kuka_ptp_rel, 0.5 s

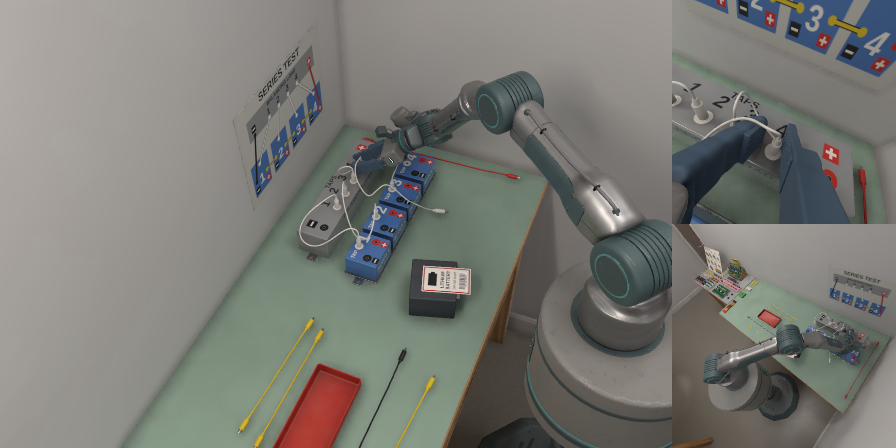R joints 30 73 68 -85 -39 -131, 804 -263 106, 77 28 -57, 34 -94 0, 22. Torso joints 312. Camera -12 893 1447, 41 -52 -75, -83 -56 -7

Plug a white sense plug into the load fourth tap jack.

PTP_REL {A1 1.56, A2 -3.18, A3 4.46, A4 0.23, A5 -1.09, A6 -1.88}
